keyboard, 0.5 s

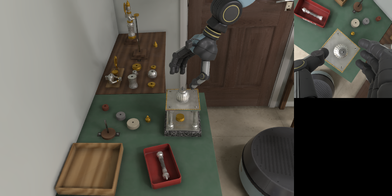R 108 540 796, -47 88 -8, -50 -20 84, 80, tips 0 -48 176, 30 45 178, 0 55 178, -30 47 178. Camera 808, -5 62 78, 100 8 0

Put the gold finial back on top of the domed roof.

> d1 r2 z11 thumb 0 -14 4 index 0 22 1 middle 0 8 3 ring 0 21 1
